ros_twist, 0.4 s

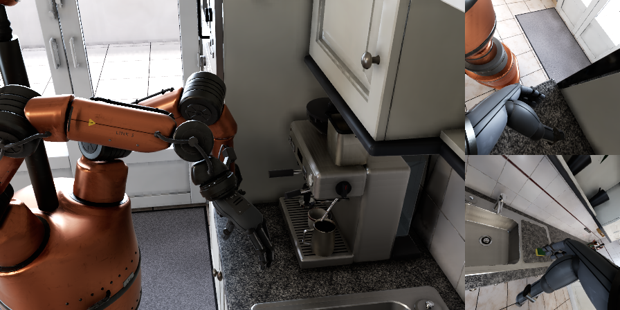R 586 39 408, 0 0 -100, 100 0 0, 81, tips 13 -10 103, 18 89 104, 3 90 105, -11 90 102. L 220 470 81, 4 84 -54, 55 43 72, 66, tips 13 0 104, 18 -79 106, 4 -79 105, -10 -79 102. Camera 961 -482 1000, -52 67 -53, 79 61 -1

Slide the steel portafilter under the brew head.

right_twist: {linear: {x: 0.000, y: 0.000, z: 0.000}, angular: {x: 0.00, y: 0.00, z: 0.00}}
right_gripper: {position: 0.081}
right_thumb: {thumb_x: 0.000, thumb_y: 0.000, thumb_z: 0.000}
right_index: {index_x: 0.000, index_y: 0.000, index_z: 0.000}
right_middle: {middle_x: 0.000, middle_y: 0.000, middle_z: 0.000}
right_ring: {ring_x: 0.000, ring_y: 0.000, ring_z: 0.000}
left_twist: {linear: {x: 0.048, y: 0.024, z: 0.041}, angular: {x: -0.15, y: -1.13, z: 0.84}}
left_gripper: {position: 0.066}
left_thumb: {thumb_x: 0.000, thumb_y: 0.000, thumb_z: 0.000}
left_index: {index_x: 0.000, index_y: 0.000, index_z: 0.000}
left_middle: {middle_x: 0.000, middle_y: 0.000, middle_z: 0.000}
left_ring: {ring_x: 0.000, ring_y: 0.000, ring_z: 0.000}
